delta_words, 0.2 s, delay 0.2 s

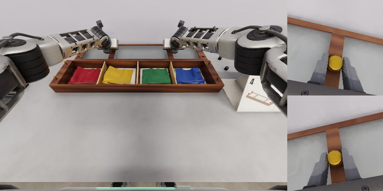R 160 361 643, 0 67 74, 100 0 0, 25. L -190 361 644, 0 67 74, 100 0 0, 25. Base. Head 0 52. Camera 407, 0 79 62, 100 0 0

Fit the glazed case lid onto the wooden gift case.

R left 3 up 37 near 7 tipaway 0 close 10 L left 3 up 38 near 7 tipaway 0 close 10 B500500500
